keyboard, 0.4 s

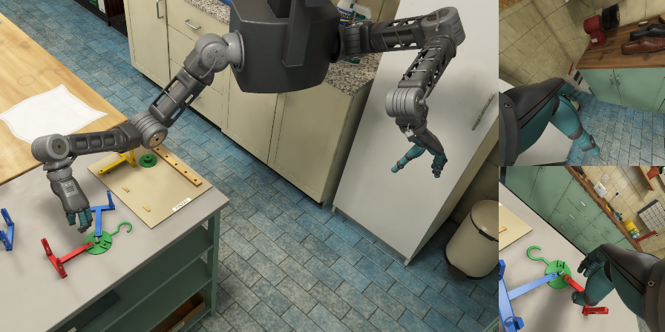R -402 1055 772, -13 99 -11, 69 1 -72, 40, tips 15 19 124, 24 75 126, 6 74 125, -10 40 66. L 512 833 824, -7 99 -7, -100 -7 -2, 96, tips 15 12 123, 21 -106 124, 4 -106 125, -13 -107 122. Base. Camera 1149, 6 72 70, 100 -8 0

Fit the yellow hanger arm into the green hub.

R> d8 r19 w86 i2 l2
